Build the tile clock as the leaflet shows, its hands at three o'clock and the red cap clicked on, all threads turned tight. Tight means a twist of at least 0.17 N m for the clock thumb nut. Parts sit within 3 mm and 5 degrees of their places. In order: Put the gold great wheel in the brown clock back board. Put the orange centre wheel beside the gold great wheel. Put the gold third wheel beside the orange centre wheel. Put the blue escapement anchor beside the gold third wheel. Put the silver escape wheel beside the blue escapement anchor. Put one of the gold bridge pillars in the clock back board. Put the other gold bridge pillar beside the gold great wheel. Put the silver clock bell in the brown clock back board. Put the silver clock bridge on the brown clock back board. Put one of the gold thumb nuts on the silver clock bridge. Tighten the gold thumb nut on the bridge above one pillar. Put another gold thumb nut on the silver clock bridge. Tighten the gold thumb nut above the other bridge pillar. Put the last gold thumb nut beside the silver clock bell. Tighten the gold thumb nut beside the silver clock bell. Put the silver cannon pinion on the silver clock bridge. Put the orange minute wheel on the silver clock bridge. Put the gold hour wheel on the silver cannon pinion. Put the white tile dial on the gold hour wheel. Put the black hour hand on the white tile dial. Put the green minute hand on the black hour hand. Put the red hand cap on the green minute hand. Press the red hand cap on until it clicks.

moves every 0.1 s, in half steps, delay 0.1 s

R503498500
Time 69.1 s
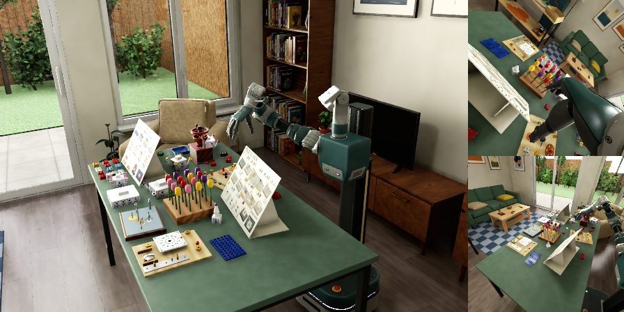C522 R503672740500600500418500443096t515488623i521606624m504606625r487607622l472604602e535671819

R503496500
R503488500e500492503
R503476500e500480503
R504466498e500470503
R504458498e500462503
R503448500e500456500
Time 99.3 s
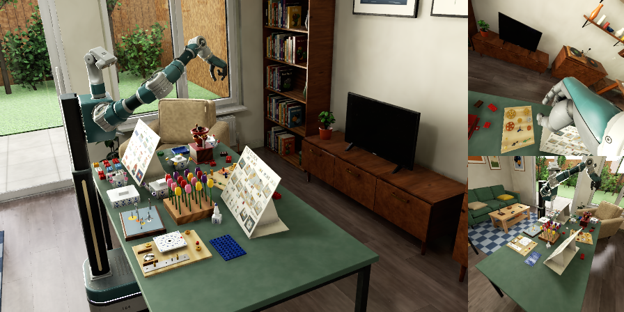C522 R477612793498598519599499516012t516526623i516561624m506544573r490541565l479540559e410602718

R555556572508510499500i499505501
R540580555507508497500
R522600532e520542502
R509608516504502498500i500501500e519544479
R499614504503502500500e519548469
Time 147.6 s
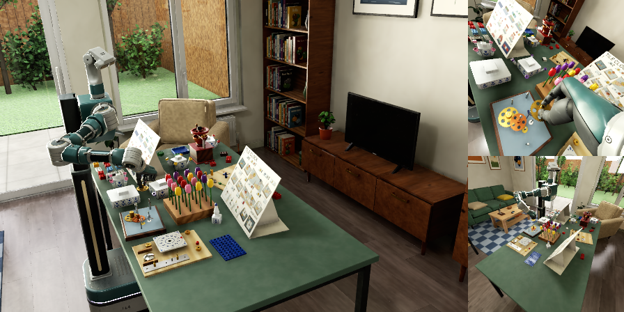C522 R388705666478596515546497589001t516534625i516556627m507544567r490542559l478541554e312654654

R483604483497494500500e508534503
R490594493
R497572498
R500548500
R500526503
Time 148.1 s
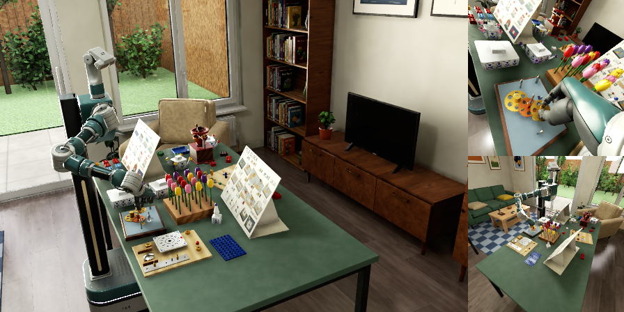C522 R385728663477596514543498590001t516534625i516556627m507544567r490542559l478541554e314661654

hold
R500500503
hold
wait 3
R505500503
hold
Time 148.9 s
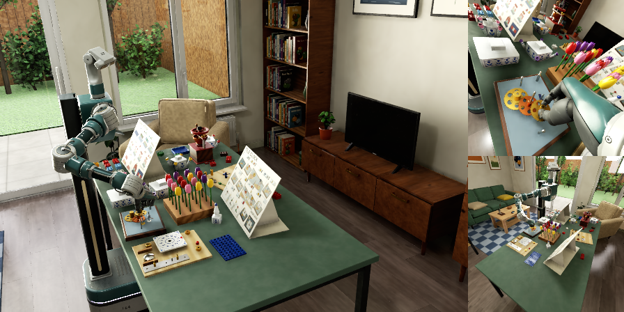C522 R385731663477596513543498590001t516534625i516556627m507544567r490542559l478541554e314662654

hold
hold
hold
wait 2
R500506503
R499514504502500501500
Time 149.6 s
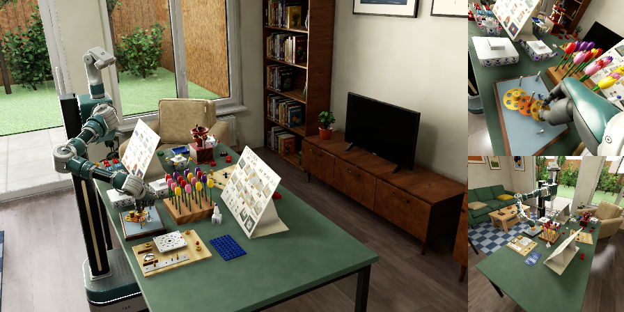C522 R386731663477596513543498590001t516534625i516556627m507544567r490542559l478541554e315662654

R499516504
R499514502
R500508500
hold
R500500503
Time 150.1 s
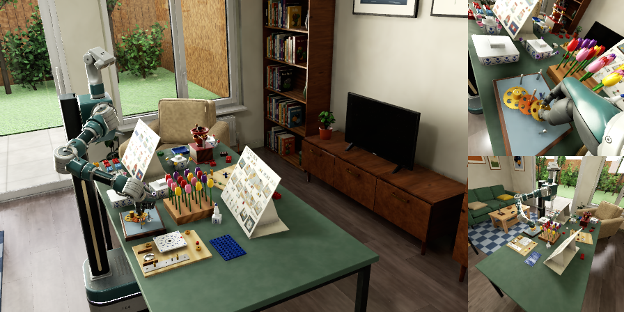C522 R385734663477596514543497590001t515534625i516556627m507544567r490542559l478541554e316663654

hold
hold
hold
R500506503
R500516503
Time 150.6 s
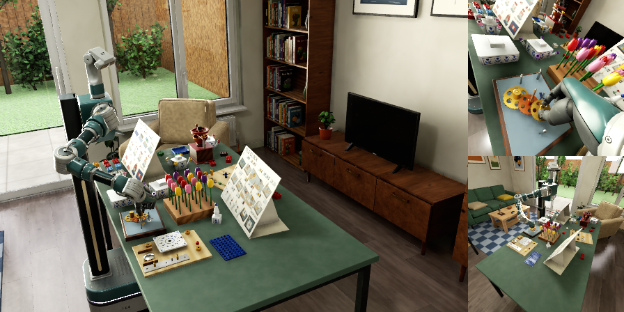C522 R386734663477596514543497590001t515534625i516556627m507544567r490542559l478541554e316663654

R500526503
R500530503
R499526502
R500518503t502509498
R500508503
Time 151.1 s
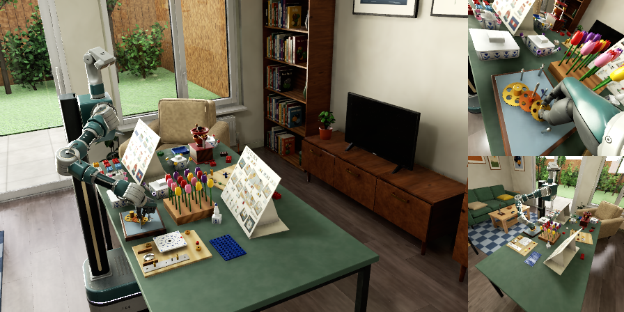C522 R386741663477596514543497590001t515534625i516556627m507544567r490542559l478541554e317666654

hold
hold
R499500502
R499498502t502507498i501494498
Rt500502499i500498499
Rt500499500i500501500
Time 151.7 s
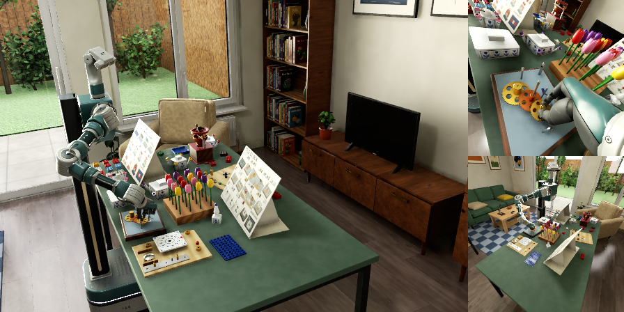C522 R386741663477596514543497590001t516534625i516556627m507544567r490542559l478541554e318666654

Rt500499500i500501500
Rt500498500i500502500
Rt500498500i500502500
Rt500495500i499506500m500500501r500500501l500500501
Rt500495499i499507499m500500502r500500503l500500502
Rt500498499i499505499m500500502r500500504
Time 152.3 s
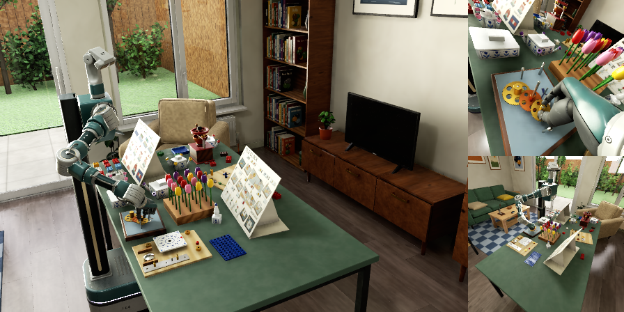C522 R386741663477596514543497590007t516530625i516560627m507544567r490542559l478541554e317666654

Rt500501499m500500502l500500502
Rm500500502r500500502
Rm500500502r500500502l500500502
Ri500499500m500500502
Ri500499500m500500502r500500502
Rm500500502r500499501
R500498503m499500502r500499501l501499501
R500488503m499500502r500499501
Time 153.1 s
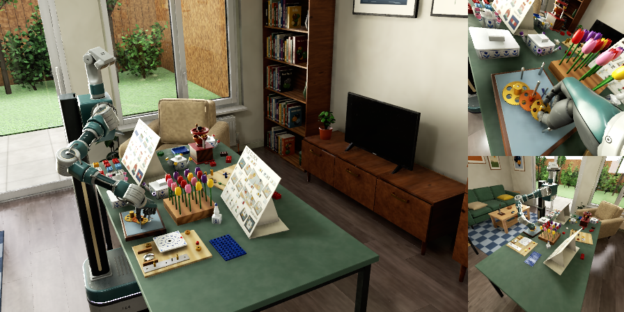C522 R386741663477596514543497590010t516529624i515564626m507544572r490541565l478541558e317666654

R500476503l501499501
R500452503m500500501
R501430506
R506410509
R511398515e492474497
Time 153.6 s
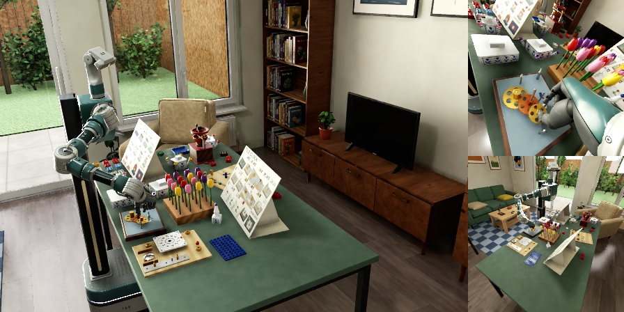C522 R386732663477596514543497590010t516529624i515564626m506543574r490540566l479539559e315662654

R521394526e501476496
R529398539500502500500t500498500i500502500e509480494
R541410553500504500500
R550424564502504501500
R560442576502506501500
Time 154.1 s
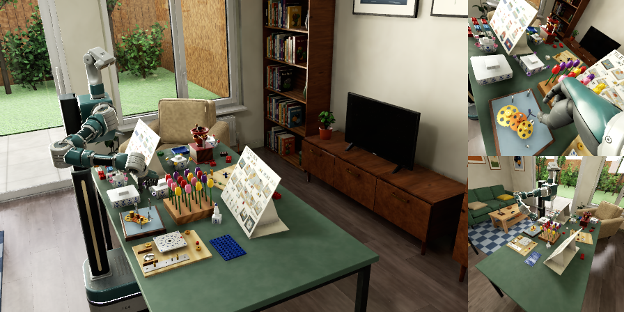C522 R391706670478596514544498590012t515528624i515566626m506543574r490540566l479539559e315656653

R564458583500506500500
R566474587500506500500
R568484588501506498500e572500491
R569494590501506498500
R569498590501506498500
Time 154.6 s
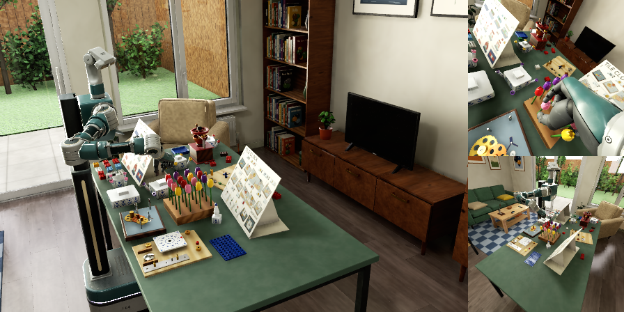C522 R408696691478596515549498587012t515527624i515566626m506543574r490540566l479539559e330653650

R568502591500506500500
R566500590501506498500
R568500588501506498500
R568500588501508498500
R568502588
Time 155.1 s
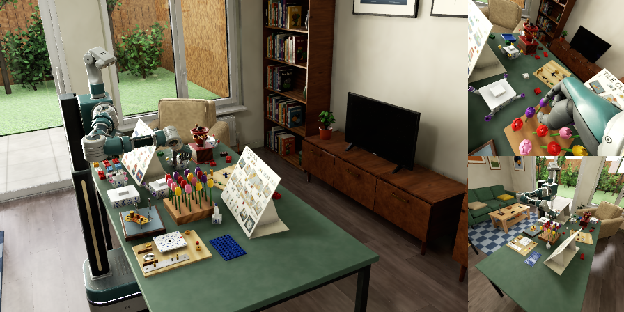C522 R426696714479596516553497585013t515527624i515566626m506543574r490540566l479539559e352649650

R568500588500506497500
R568500588500506497500
R566500587501508498500
R565500589500508500500
R566498587500506497500
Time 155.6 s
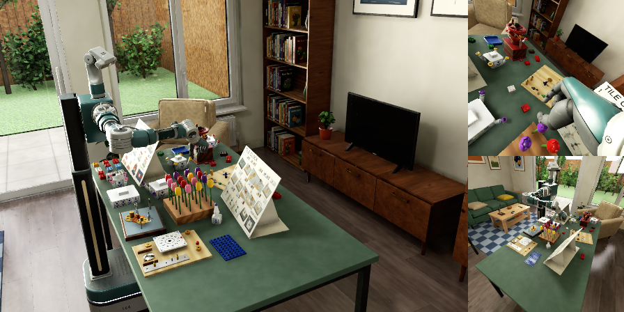C522 R445696736480596518558497582013t515527624i515566626m506543574r490540566l479539559e377645659

R566500587500506497500
R566502587501506498500e578486566
R565508589501506498500e578484574
R564516586500506497500
R561534581498506499500
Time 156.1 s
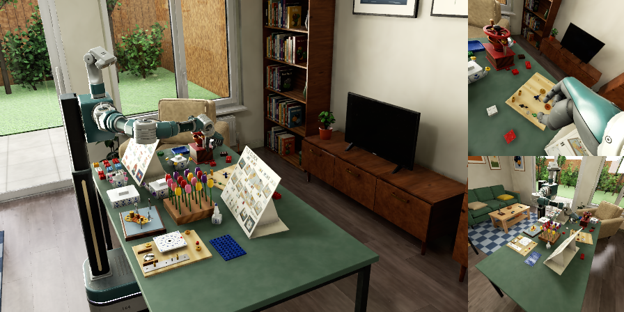C522 R463697759481596519562497579013t515527624i515566626m506543574r490540566l479539559e399642675

R557550576501506498500
R549568566501506498500
R540582555
R529596539500504497500e528544558
R518602527e521550551
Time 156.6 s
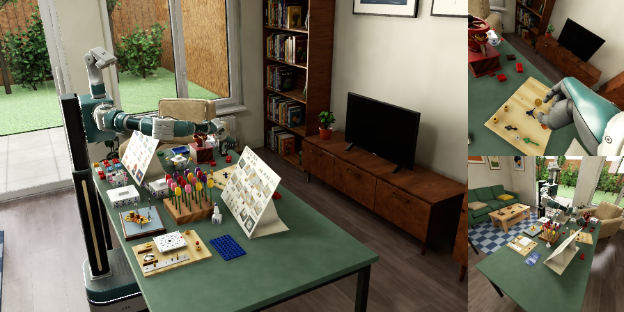C522 R478711778482596519565497576013t515527624i515566626m506543574r490540566l479539559e414647695

R510596514e513552541
R503582507
R499556502
R497534500
R497514500
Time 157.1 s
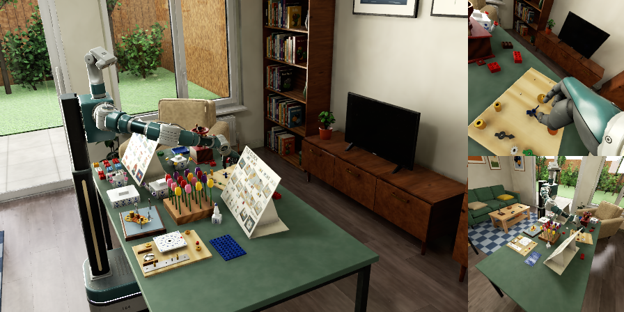C522 R482734782483597519566497575013t515527624i515566626m506544574r490540566l479539559e417658704

hold
hold
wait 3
R493496500
hold
hold
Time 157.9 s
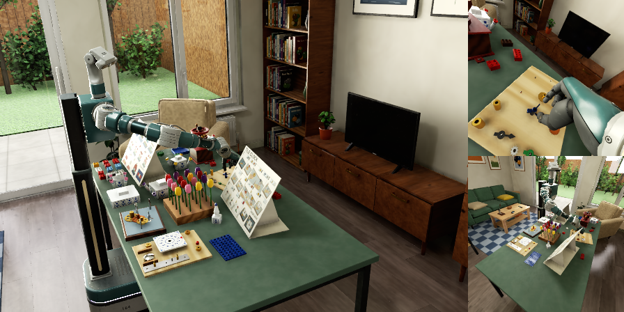C522 R481736782483597519566497575013t515527624i515566626m506543574r490540566l479539559e417660704

hold
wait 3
R493506503
R491514506
R487526508500498500500
R486532510
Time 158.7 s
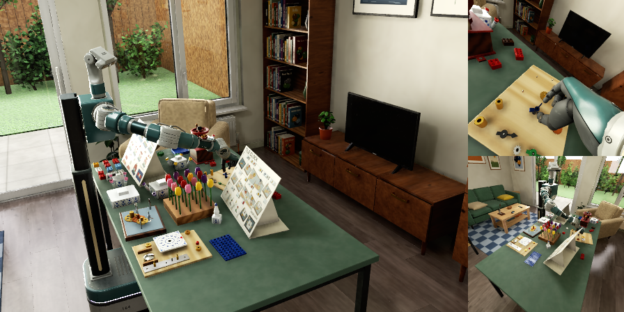C522 R480738782483597519566497575013t515527624i515566626m506543574r490540566l479539559e416660704

R487530508500498500500
R491518506
R495508504
hold
hold
